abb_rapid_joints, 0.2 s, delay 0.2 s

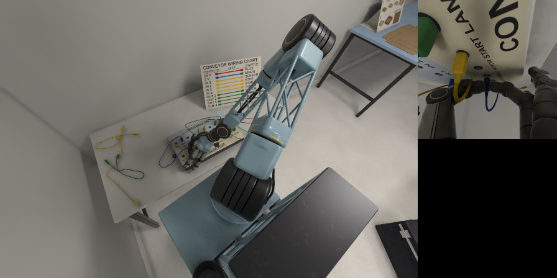R joints 68 64 32 139 -76 -13 -125, 450 -41 65, 35 60 -72, -86 51 1, 6, tips 0 -17 158, 30 95 177, 0 13 160, -30 95 176. Torso joints 635. Base. Head -37 58. Camera -5 161 972, 43 -32 -85, -60 -80 0
MoveAbsJ [68.3,63.9,31.6,139.4,-75.6,-13.1,-124.9], vmax, fine, tool0;
g_MoveTo 6.1;
Set_thumb [0.0,-16.6,157.7];
Set_index [30.3,94.6,176.5];
Set_middle [0.0,12.7,160.4];
Set_ring [-30.3,94.8,175.9];
Set_torso [635.0];
Set_base [0.0,0.0,0.0];
Set_head [-37.0,57.8];

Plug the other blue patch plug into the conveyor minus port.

MoveAbsJ [66.8,65.0,30.3,138.4,-74.4,-14.2,-126.3], vmax, fine, tool0;
g_MoveTo 0.0;
Set_thumb [0.0,-7.7,152.4];
Set_index [30.3,92.5,177.5];
Set_middle [0.0,-3.0,151.3];
Set_ring [-30.3,93.0,177.3];
